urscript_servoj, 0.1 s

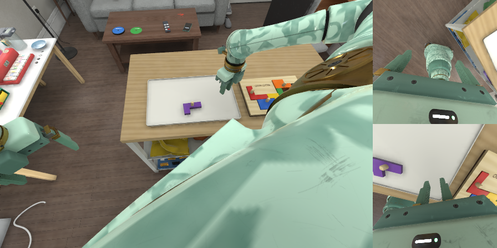R joints 39 88 -63 113 97 -75 52, 328 -459 83, 0 0 -100, -6 -100 0, 25. L joints 72 36 -63 122 135 -143 135, 389 142 237, 0 0 -100, 0 -100 0, 110. Torso joints 351. Head -41 62. Camera 109 -43 588, 35 -31 -88, -66 -75 0
servoj([0.6886, 1.5355, -1.1045, 1.9708, 1.6864, -1.3034, 0.9091]) # right
rq_move(196) # right
servoj([1.2493, 0.6292, -1.0972, 2.1244, 2.3478, -2.4872, 2.3518]) # left
rq_move(0) # left
set_torso([0.351])
set_head([-0.7211, 1.0829])

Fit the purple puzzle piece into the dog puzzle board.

servoj([0.8597, 1.3783, -1.2015, 1.9965, 1.6725, -1.4692, 1.0827]) # right
servoj([1.2487, 0.6295, -1.0961, 2.1244, 2.3480, -2.4871, 2.3513]) # left
